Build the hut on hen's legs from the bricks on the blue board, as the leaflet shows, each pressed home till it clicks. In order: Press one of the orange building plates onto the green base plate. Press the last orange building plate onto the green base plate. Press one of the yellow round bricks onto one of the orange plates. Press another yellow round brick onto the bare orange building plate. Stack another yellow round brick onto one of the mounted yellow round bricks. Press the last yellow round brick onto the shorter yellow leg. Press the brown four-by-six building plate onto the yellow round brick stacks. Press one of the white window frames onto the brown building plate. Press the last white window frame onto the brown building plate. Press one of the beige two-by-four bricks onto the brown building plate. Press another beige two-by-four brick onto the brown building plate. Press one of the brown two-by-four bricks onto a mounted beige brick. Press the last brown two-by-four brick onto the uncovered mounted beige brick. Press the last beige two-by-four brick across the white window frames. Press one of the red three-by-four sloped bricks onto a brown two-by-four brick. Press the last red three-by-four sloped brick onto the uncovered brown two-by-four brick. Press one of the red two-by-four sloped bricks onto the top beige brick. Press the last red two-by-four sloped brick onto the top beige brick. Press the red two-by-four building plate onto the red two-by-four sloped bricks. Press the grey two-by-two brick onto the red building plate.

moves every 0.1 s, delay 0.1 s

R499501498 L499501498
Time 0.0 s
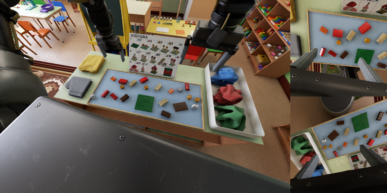C561 R547571317500600500405500532110e572472257 L452604369500600500595500467110e402517333

B501500506
B504500520
B509500539
R497501501 L497501500 B512501554
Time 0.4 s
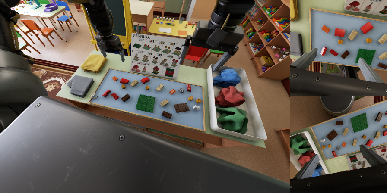C561 R547571317500600500405500532110e572472256 L452604369500600500595500467110e403517334

B513501561
B513501559
B511501548
B508500533
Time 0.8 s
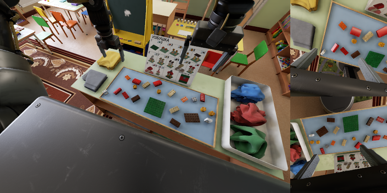C561 R547571317500600500405500532110e574472254 L452604369500600500595500468110e404517333

B503500513
R503500496 L503499497
hold
hold
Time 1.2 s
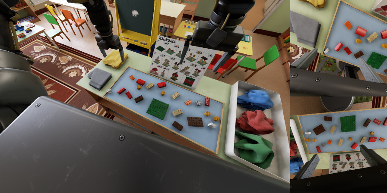C561 R547571317500600500405500532110e572472257 L452604369500600500595500467110e402517333

hold
hold
R502509499500502500460e506510515 L501510501500502500460
R506519500500504500460e515516523 L505520503500505500460
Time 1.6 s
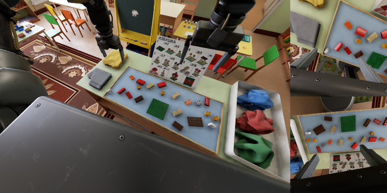C561 R547571317500600500405500532110e573472257 L453604369500600500594500467110e402517333

R511531502500507500460e523525532 L509532507500508500460
R514540504500509500500e522529534 L512541512500511500460
R516546505500511500460e523534536 L513549514500514500460e528534521
R516550505500512500460e525539538 L514552515500515500472e529541521
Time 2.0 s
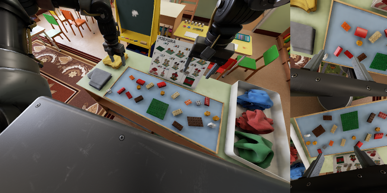C561 R552584319500600500410500543073e581479266 L456618373500600500589500455070e407523337

R516553504500512500462e528546538 L514554514500515500500
R518556504501512499500e529554537 L515556514501516499500e532546517
R519556505501512499500e526555533 L515554515501516499500e532546513
R518557504500512500500e524556529 L515551515501515500500e536542511
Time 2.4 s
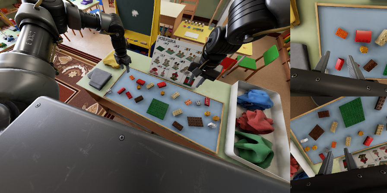C561 R560607321500600500419500558029e592496279 L463641380500600500577500436046e417539345

R517557504500513500500e521557525 L514545514501514500500e538537508
R517556504501513500500e517555520 L513538512501513500500e534536505
R517555504501512500500e517558516 L509524508501510499500e526528503
R517555504501512500500e515557513 L505512504500507499500
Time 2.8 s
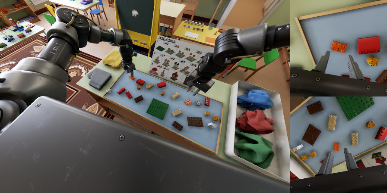C561 R566628323500600499429500571029e602518289 L468658385500600500564500423046e428554347

R517551504501512500500 L502503502
R517548504500512499500
R517543504500512500500
R515535504501511500500e508540501
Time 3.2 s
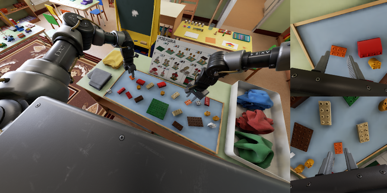C561 R575652326500600499445501583029e607538293 L470661387501600500559499419046e431558348

R511522503501508500500e507531499
R507512501501505500500e504519499
hold
hold
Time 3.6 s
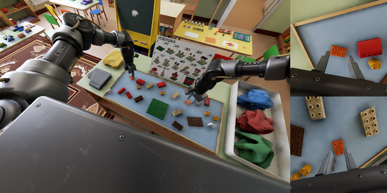C561 R579661327500600500454500589029e611549292 L469661387501600500559499419046e431557348

R499499499
hold
hold
hold
R499501498 L499501497
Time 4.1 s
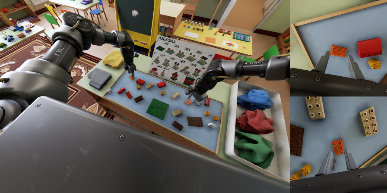C561 R579660327500600500453500589029e611549292 L470661387501600500559499419046e431557348

L498501496
hold
R499500498
L500500498
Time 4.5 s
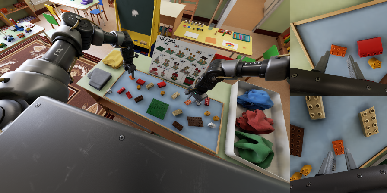C561 R579661327500600500453500588029e611549292 L469661387501600500559499419046e430557348

hold
R500506499500501500500
R499516499
R499519499
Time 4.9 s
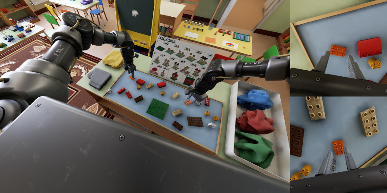C561 R579661327500600500454500589029e611550292 L470661387501600500559499419046e430557348

R499514499
R499507499
R499504498
R499502498500500499496
